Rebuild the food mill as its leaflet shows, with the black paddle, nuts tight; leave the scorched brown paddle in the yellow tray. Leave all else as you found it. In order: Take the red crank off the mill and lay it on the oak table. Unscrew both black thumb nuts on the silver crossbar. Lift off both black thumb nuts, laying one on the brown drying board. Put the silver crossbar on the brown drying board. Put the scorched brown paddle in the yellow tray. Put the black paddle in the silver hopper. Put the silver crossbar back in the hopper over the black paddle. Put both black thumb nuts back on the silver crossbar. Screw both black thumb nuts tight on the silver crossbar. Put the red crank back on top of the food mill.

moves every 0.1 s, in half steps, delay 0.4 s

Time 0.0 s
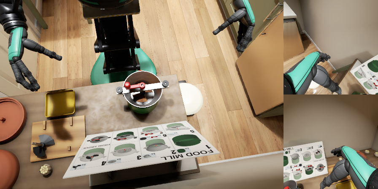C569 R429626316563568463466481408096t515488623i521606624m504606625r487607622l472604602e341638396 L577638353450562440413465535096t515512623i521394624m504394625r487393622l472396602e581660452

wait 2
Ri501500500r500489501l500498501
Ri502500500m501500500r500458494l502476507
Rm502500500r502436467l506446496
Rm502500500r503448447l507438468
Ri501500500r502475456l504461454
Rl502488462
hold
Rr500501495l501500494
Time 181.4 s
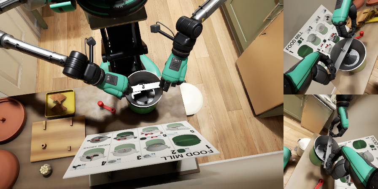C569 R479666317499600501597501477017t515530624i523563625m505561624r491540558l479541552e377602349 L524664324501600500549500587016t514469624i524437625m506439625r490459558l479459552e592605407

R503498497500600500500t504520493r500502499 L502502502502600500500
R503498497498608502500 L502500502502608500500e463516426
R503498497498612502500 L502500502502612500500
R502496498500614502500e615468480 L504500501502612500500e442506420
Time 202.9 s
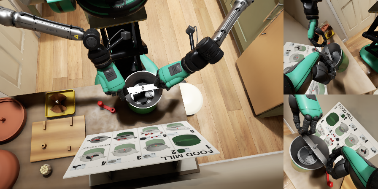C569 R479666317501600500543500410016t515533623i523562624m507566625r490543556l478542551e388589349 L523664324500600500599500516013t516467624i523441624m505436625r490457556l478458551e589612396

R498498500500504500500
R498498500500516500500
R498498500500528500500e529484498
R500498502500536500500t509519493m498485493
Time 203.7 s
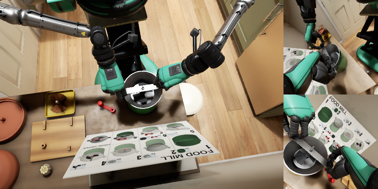C569 R479666317501600500525500403017t514532623i523562624m507567625r490543556l478542551e393587348 L523664324500600500599500511013t516466623i524442624m505435626r490457556l478458551e589612395

hold
Rt498515495i499496499m500484494
L502500500500504500500
Rt497516494 L502500500500516500500
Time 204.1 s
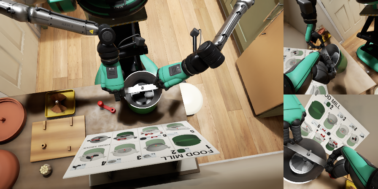C569 R480666317500600500511500401012t522536623i523560624m505565624r490543556l478542551e396586347 L523664324500600500599500510013t516466623i524442624m505435626r490457556l478458551e589612395

L502500500500530498500
Rt496517494i500496499 L502500500500538498500
L500498500502538498500
L500498500502526500500
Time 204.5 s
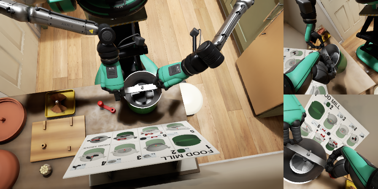C569 R480666317501600500511500401012t521535623i523559624m506565625r490543556l478542551e396586347 L523664324500600500600500508013t516466623i524442625m505434626r490457556l478458551e588612394

Rt495517494i499497499m500484493 Lt491484494i499502499m501515493
hold
hold
Rt494517493 L500500502500518498500
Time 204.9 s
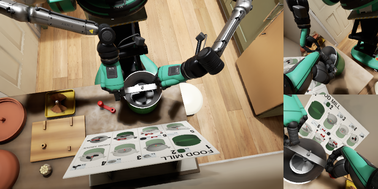C569 R479666317501600500511500401012t521535623i524559624m506565625r490543556l478542551e396586347 L523664324500600500599500484013t517466623i524442624m505435626r490457556l478458551e585614389

L500500500500532498500e482496478
L500498498500540500500t493485494i499507497m500518492
L498498498500538500500
Rt494517494i500499500m499483492 L498498500500524500500t496486495i499504499m499517493
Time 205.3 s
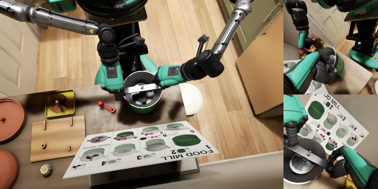C569 R480666318501600500511500401012t520535624i523559624m506565625r490543556l478542551e396586347 L524664324500600500598500481013t517466623i523441624m505434625r490457556l478458551e585614388

Rt495516495i499496499m499484493 Lt499486495m498512495
Lt508491497m499501502
Lt508489496i500502500m499502501
Lt506496499i501499501m500500501
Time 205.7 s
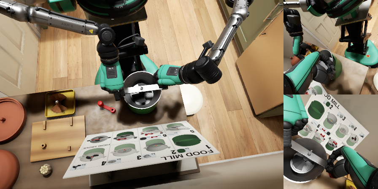C569 R479666318500600500511500401010t517535623i523557623m507565625r490543556l478542551e396586347 L524664324500600500590500457001t509462622i522448621m507444621r490457556l478458551e581614383

Rt496517493m499484493 Lt502511504i502492503m500494503r500503510l501503508
Rt498509497i500499500m500492497 Lt501517504i501487502m500489502
Rt501500500i500501500m501500500 Lt501521503i501483502m500484502
Rt500499500m500501500 Lr500500502l500500503
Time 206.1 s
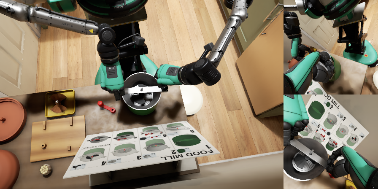C569 R479666318500600500511500401009t517535624i522555623m506564625r490543556l478542551e396586347 L524664324500600500589500455000t514455620i522448623m506446623r490457556l478458551e581614383

Rt500499500i500502500m500502500 L500500500r500500501
R498492500t499498500i500503500m499502500 L500492500
R498480500t499498500i500503500m500503500 L500476500500498500500
R500474500500492500500t498490500i500511501m500507500r500498503l501498502 L498470498500488500500
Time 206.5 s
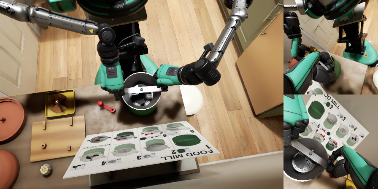C569 R479666318500600500511500401011t518534624i522555623m507565625r490543556l478542551e396586347 L524664324500600500589500455025t515473624i524433625m506433625r490460565l479461559e581614383

R500480502500478500500t497489500i501511502m500505500r500497504l500499503 L498480498500470500500e514486521
R498488502500464500500t498492500i501510502m500502500r500498507l501498506 L497492495500456500500e520490529
R496494501500456500500t499498500i501505501l500499503 L497498495500446500500e525490536
R496498501500450500500r500499503 L497500493498440500500
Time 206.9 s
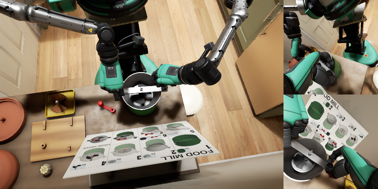C569 R479663317500600500511500401017t518531624i522559623m506568625r490543556l478542551e394585348 L524661324500600500590500457033t515478624i524429626m506429625r490460566l478461560e581613383

R496498501500446500500r500500502l501499503e452524512 L497498493498438502500
R496498499500446498500i500501500r500500502 L497498493498438502500
R496498499498446498500r500500502 L497498493500438502500
R496500501500446500500r500500502l500500502 L497498493500438502500
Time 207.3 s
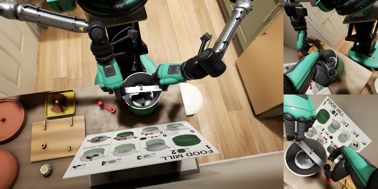C569 R478661317500600500537500407034t516522624i523570625m506571625r490540563l478540556e385589350 L523659323500600500599500488034t515478624i524429626m506429625r490460566l478461560e585611390

R496498501500446500500l500500501 L497498493498438500500e509476533
R496498499500448500500 L499498494498440500500
R496498499498448500500e486524499 L497498493500440500500
R496498499498452500500 L497498495500442502500
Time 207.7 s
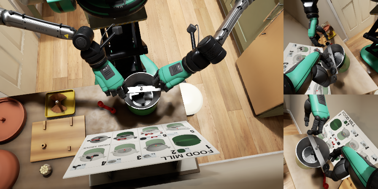C569 R478661317501600500570500429034t516523624i523571625m506571625r490540565l479539559e377595352 L523659321500600500594500533034t515478624i524429626m506429625r490460566l478461560e590609398

R496498499500458500500 L497498495498448502500
R498500502500466500500 L499498496498458500500
R498500502500476500500 L499498496500470500500e492478500
R498498500500488500500 L498498498500482500500
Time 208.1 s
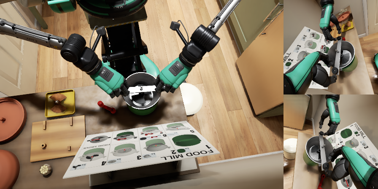C569 R477661317500600500592500460034t516523624i523571625m506571625r490540566l479539560e374601352 L522659320500600500571500570034t515478624i524429626m506429625r490460566l478461560e590604403

R500498500500496500500
hold
hold
R500500500
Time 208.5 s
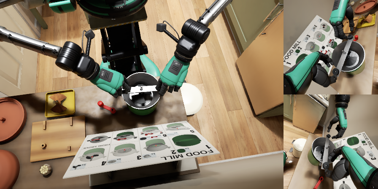C569 R476661317501600500598499480034t516523624i523571625m506571625r490540566l479539560e374604350 L522659319499600499549501587034t515478624i524429626m506429625r490460566l478461560e589600404

R500506502 L501504504
R501516504 L500514508
R503524505500498500500 L500522510
R502526502 L501524506
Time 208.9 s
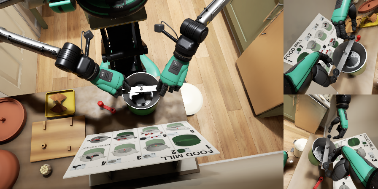C569 R477661317501600500598499481034t516523624i523571625m506571625r490540566l479539560e374604350 L522659319499600499548501588034t515478624i524429626m506429625r490460566l478461560e589599403

R500522500 L500518502
hold
hold
hold
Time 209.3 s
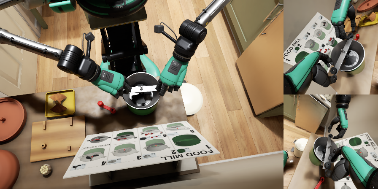C569 R477665318501600500598499482034t516523624i523571625m506571625r490540566l479539560e374605350 L522663320499600499548501588034t515478624i524429626m506429625r490460566l478461560e589601404

hold
Rt499503500i500498500m500497500 Lt500498500i500504500m500502500
Rt499508500i500492500m500491500 Lt500492500i500509500m500508500
Rt500504500i500496500m500497500 Lt500496500i500504500m500503500
Rt501507499i500497500m500497499r500500499l500500499 Lt500493499i499503499m500503499r500499499l501500499
Rt501514496i500494498m500495497r500500497l501500498 Lt501487497i499506498m500506498r500500497l501500497
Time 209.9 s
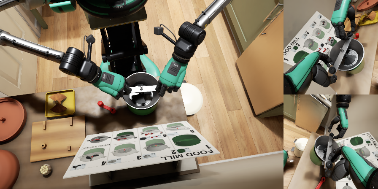C569 R477666318501600500598499482033t516523624i523571625m506571625r490540566l479539560e374606349 L522664320499600499548501588034t515478624i524429626m506429625r490460566l478461560e589601404

Rt502521493i499490497m500490496l501500497 L502500500t502480494i498510497m500510497
Rt501516495i499493498m500493498r500500497 Lr500500497
R502498500500502500500t501516495m499492497r500500497l501500497 Lt502482494i499509497m499510496r500500497l501499497
R502498500500510500500t501517495i499493498m499491497r500500497 L500500500500508500500
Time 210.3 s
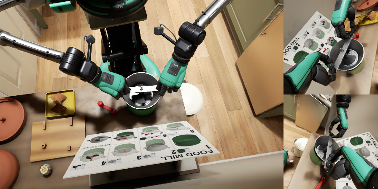C569 R477666318501600500598499482022t515529624i523566625m506566625r490540566l479539559e374606349 L522664320499600499548501588021t515471624i524435625m506433625r490460565l479461559e589601404

R502498500500520500500r500500497l500501498e501482506 L502500500500520500500r500500497
R504498501500530500500t502518494i499492498r500500497l500500498 L504498501500532500500r500499497l500500498
R504498499500538500500t503519494m500490497l500500498 L504498499502538500500
R504498501500534500500t505519494m500489496r500501497l500501498 L504500499502532500500t499486495i499507498m501508497r500499497l500500498
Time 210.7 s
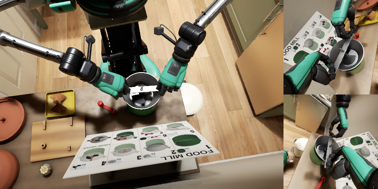C569 R477666318501600500598499481017t515531624i523563625m506564624r490540562l479539556e374605350 L522664320499600499549501587017t516468623i524438625m506435625r490460562l479461555e590602404

R502498500500524500500 L502500500500524502500t497490497i499505499m501506498l500499498
R500498500500512500500 Lt496489496i499506498r500499498
Rt508520493r500501499l500501499 L500498500500504500500t496487496i498508498m500507498
R500498500500502500500 Lt496485495i498509497m500508497r500499499l500499499
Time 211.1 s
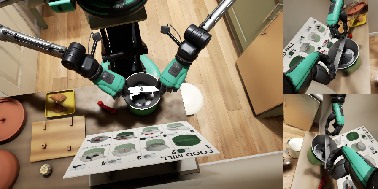C569 R478666318501600500591499459017t512531624i523562624m506565625r490540559l479539553e375601351 L523664320499600500567501574016t518468623i524438625m505436624r490459559l479460553e591605403

Lt496484494i498510497r500498499
Rt509520493m499488495r499501499l500501499 Lm500509496
hold
hold
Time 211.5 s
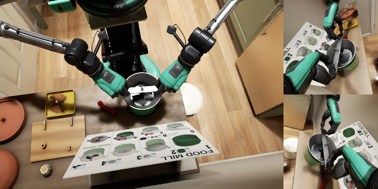C569 R478666318501600500588499453017t512531624i524561624m507565625r490541557l478541552e375600351 L523664320499600500573501569016t518467623i524437625m506436625r490459557l478459551e591606402

Rt504510497i499497499m500494498 Lt498492498i500505499m500504499
Rt499500500i500499500m501500500r501500500l500499501 Lt500499500i500499500m500500501
Rt499499500i500501500m500501500 Lt500501500m500499500
R500496500t500499500i500502500m500502500 L500498502t500501500i500498500m500498500
R500480500t500499500i500502500m500502500e501488506 L500488502t499502500i500498500m500498499e498490502
R498462500500502500500t500498500i500503500m500503500 L500474500t499503500i500497500m500497500
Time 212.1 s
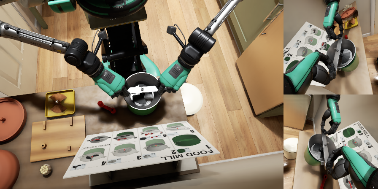C569 R478666318501600500588499453018t512531624i524562625m507566625r490542556l478542551e375600351 L523664320499600500572501569017t518468623i524437625m506435625r490457556l478458551e591606402

R490452500504510493500t501490500i500509500m500508500r500498503l501499502 L502456498t498510500i500491500m500492500r500502504l500501503
R478456499507520485500t502489501i500511501m500508500r500498506l501499503 L506448499501496504500t498511500i500490500m500491500
R462474496512534474500 L518462500505482513500t498510501r500502507l501502506
R453492492515546467500t502496500i500505500l501499505 L531480500509470524500r500500504l500501503
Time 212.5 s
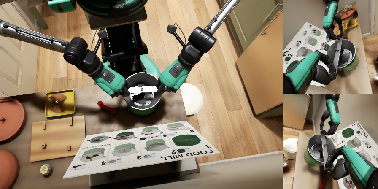C569 R478662318501600500588499452022t512529624i524564625m507568625r491542556l478541551e375598352 L523661320499600500573501569022t518470624i523434625m506433625r490457556l478458551e590605403

R450504493518550463500r500500502 L541494499510464529500r500500504
R450504493518550463500t501499500r500500502l500499504 L545496500510462531500t499501500l500500502e518522541
R448506495520552463500 L545498500510462531500r500500502e517518545
R448506495520552463500r499500502 L543496501510462531500r500500502e515526542
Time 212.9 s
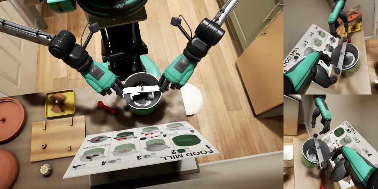C569 R471656317518598506573490433042t514518625i524575626m507576625r491540562l479540555e365604360 L526654320489599502564505577043t516482624i523424625m506424625r490459562l478460556e592606407

R449506497518550463500r499500502l500500501 L543498501510462531500l500500502e515530544
R450510493518550463500 L543500501512460531500r500501501e512526541
R455516482518552465500 L543498501510460531500l501500501
R458536475518550465500r500500501 L542500503510462531500l501500501
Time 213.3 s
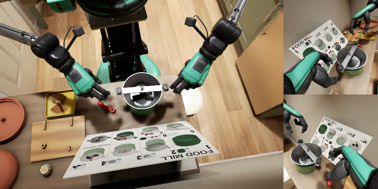C569 R462657315546588506539486409044t515517625i524576625m507576625r490540564l478539559e353618372 L535653320466594503539511591044t515483624i524424625m506424625r490459565l478461558e596611416

R467576481515542470500e490520528 L543500501510464531500
R475610494511530480500e495504513 L541500501510464529500
R483618513507520487500e500498502 L534500501509468524500
R489606522504512493500e501500494 L526500502508474520500
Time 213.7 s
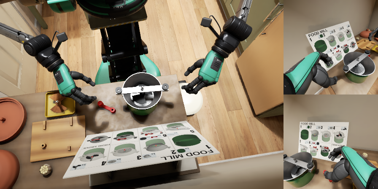C569 R453661312568573495501493400044t515517625i524576625m507576625r490540565l478539560e348630385 L543652320445584497509510599044t515483624i523424625m506424625r490460566l479461559e598617426

R494578517501506496500e503500486 L518498502505482515500
R496550507500504498500 L512498501504488509500
R500524502 L506500501501494504500
L502500500
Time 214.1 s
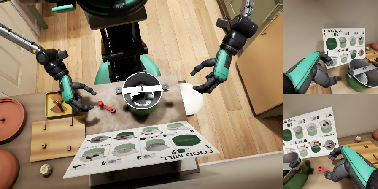C569 R449683313575565487484500401044t515517625i524576625m507576625r490540566l478539560e347630386 L550652320432572488485503599044t515483624i523424625m506424625r490460566l479461560e599621432

hold
hold
hold
R509504498t500503500i500498500m500497500
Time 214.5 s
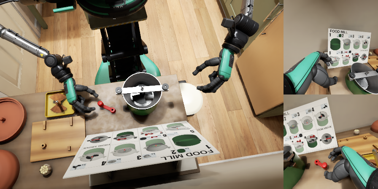C569 R449690314575564486482500402044t515517625i524576625m507576625r490540566l478539560e348630384 L551652320430569485479501598044t515483624i523424625m506424625r490460566l479461560e599622434

R517506498t500505500i500495500m500495500
R521512496
R521514496498500500500t500504499i500499500m500498499e513502468
R519514496t501511498i499496500m499495499r500501498l501501498e512508472
R515512497t500501500i500499500m499500500r500501500l501500500
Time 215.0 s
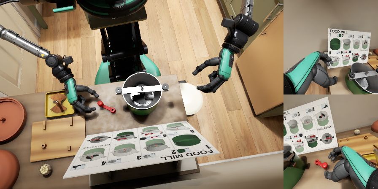C569 R450690313575564486482500402039t515519625i524574625m507574625r490540566l478539560e349630381 L551652320430569485479501598044t515483624i523424625m506424625r490460566l479461560e599622434

Rt500498500
R502500500r500500501
hold
Rm501500500
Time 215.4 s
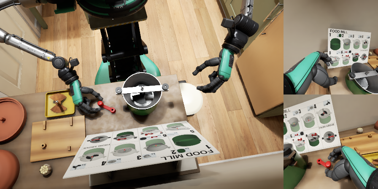C569 R455693313575564486482499402027t515528623i523570625m506569625r490541565l479539559e351631375 L551652320430569485479501598044t515483624i523424625m506424625r490460566l479461560e599622434

R500500500t500502500i500498500m501497500
Rt500507500i500492500m500492500
Rt500511500i500489500m500488500
Rt500510500i500490500m500493500
Rt500502500i500495500m500495500
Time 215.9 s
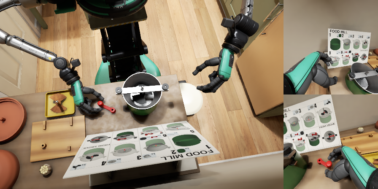C569 R455693313575564486482499402033t515523624i524571625m506571625r490540566l479539560e351631375 L551652320430569485479501598044t515483624i523424625m506424625r490460566l479461560e599622434

Rt500502499i499499499m500497498
Rt501511496i499496498m499493497r500500498l500501498
Rt502520493i498493497m499491495r500500497l500500497
Rt502521493i499492497m499491496
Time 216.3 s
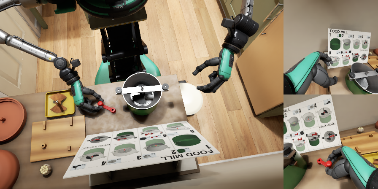C569 R455693313575564486482499402018t515529625i524561626m506562626r490540566l479539560e351631375 L551652320430569485479501598044t515483624i523424625m506424625r490460566l479461560e599622434

Ri498491497m500490496r500500497l501500497
R500498500r500500497
R500488500l501501498
R500476500r500500497l500500498
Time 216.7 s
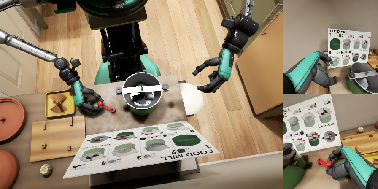C569 R455694313575564486482499402015t515531623i524561625m506561625r490540563l479539557e351631375 L551652320430569485479501598044t515483624i523424625m506424625r490460566l479461560e599622434

R500464500
R500460502t501519494i499491497r500501497l500500498
R500464502
R500472500
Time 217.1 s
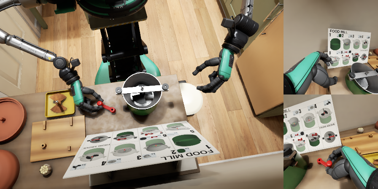C569 R455691313575564486482499402015t515531624i523561625m506562625r490540560l479540554e351631376 L551652320430569485479501598044t515483624i523424625m506424625r490460566l479461560e599622434

Rm499489495r500501498l500501499
R500494500
hold
Rr499501499l500501499
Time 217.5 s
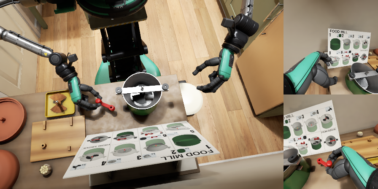C569 R455684313575564486482499402015t515531624i524561625m506562625r490541558l479540553e349630379 L551652320430569485479501598044t515483624i523424625m506424625r490460566l479461560e599622434

R500496498
R503484497500498500500
R506466491500496502500
R507442485500494502500
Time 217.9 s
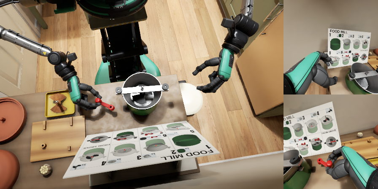C569 R455683313575564486482499402015t515531624i524561625m506562625r490542556l478541551e349630379 L551652320430569485479501598044t515483624i523424625m506424625r490460566l479461560e599622434

R510422482499494504500
R509414486499494504500
R511412494499492504500
R517412506499488504500
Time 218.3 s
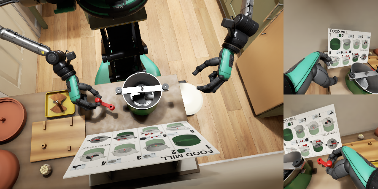C569 R456677311575565488485499401015t515531624i524561625m506561625r490542556l478542551e349629379 L551652320430569485479501598044t515483624i523424625m506424625r490460566l479461560e599622434

R528416514499482506500
R548434525498476508500
R565454528497470512500
R581476524497466514500e538464428
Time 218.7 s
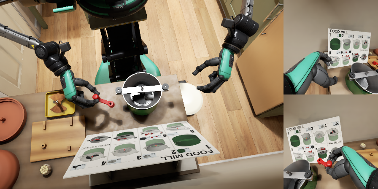C569 R458659310574567491491498400015t515531624i524561625m506562625r490542556l478542551e350626378 L551652320430569485479501598044t515483624i523424625m506424625r490460566l479461560e599622434

R587490515497466514500e550458419
R584500510497468514500
R576510510497470512500
R550518507496478507500t500519494m500490496r500501500
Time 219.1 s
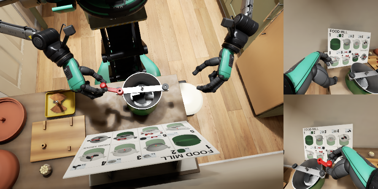C569 R471649315568573505512496401015t515531624i524561625m506561625r490542556l478542551e355621368 L551652320430570485479501598044t515483624i523424625m506424625r490460566l479461560e599622434

R522526503497488503500
R504516501500494502500
R500506502
hold
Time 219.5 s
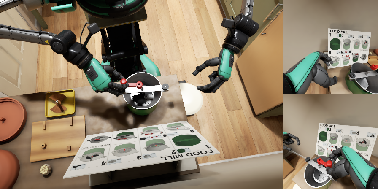C569 R486651318559579517532496405015t515531624i524561625m506562625r490543556l478542551e366615354 L551652320430569485479501598044t515483624i523424625m506424625r490460566l479461560e599622434

hold
R500500500500504500500
R500502502502506500500
R500504502
R500508502502502500500
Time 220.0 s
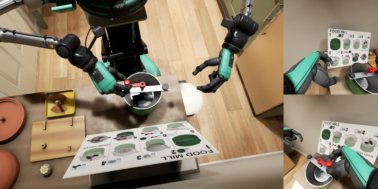C569 R486653318558579519535496406015t514532624i524561625m506562625r490543556l478542551e366616354 L551652320430569485479501598044t515483624i523424625m506424625r490460566l479461560e599622434

R500512502
R500512502
R500510500
R500508500
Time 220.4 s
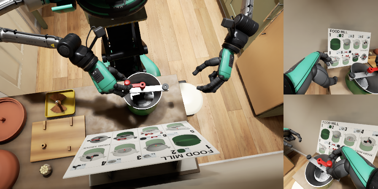C569 R486654318558579518532497405015t514532624i524561625m506562625r490543556l478542551e367616353 L551652320430569485479501598044t515483624i523424625m506424625r490460566l479461560e599622434

R500506500
hold
hold
hold
